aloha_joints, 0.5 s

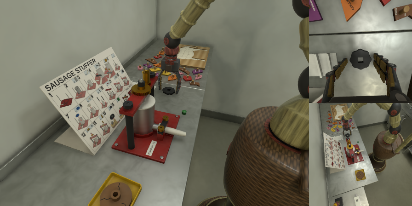R joints 17 28 34 80 0 38 -123, 616 -181 21, -1 0 -100, -96 -28 1, 90. Torso joints 261. Camera 185 618 560, 45 -68 -58, -83 -56 2
[0.301, 0.484, 0.588, 1.401, -0.002, 0.669, -2.151, 0.68, 0.261]

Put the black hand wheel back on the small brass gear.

[0.303, 0.486, 0.587, 1.400, -0.002, 0.670, -2.152, 0.45, 0.261]
